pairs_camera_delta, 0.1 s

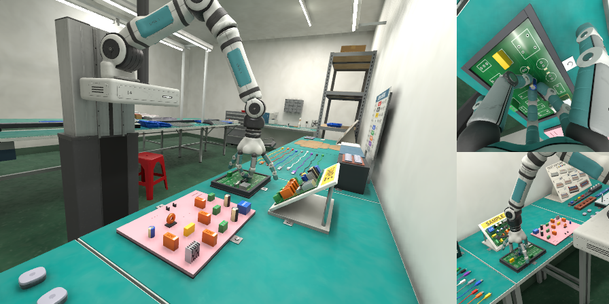R 78 88 791, -8 97 24, -48 17 -86, 12, tips 0 -14 147, 97 -31 140, 8 12 146, -9 11 146, -98 -32 141. Base. Camera 275, 9 -97 -22

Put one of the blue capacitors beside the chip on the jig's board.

position x=+0 y=+0 z=+0 grip=+5 thumb thumb_x=+0 thumb_y=-3 thumb_z=+0 index index_x=+1 index_y=+0 index_z=+0 middle middle_x=+2 middle_y=+2 middle_z=+0 ring ring_x=-1 ring_y=+1 ring_z=+0 little little_x=+0 little_y=+0 little_z=+0 | base forward=+0 left=+0 turn_left=+0.0
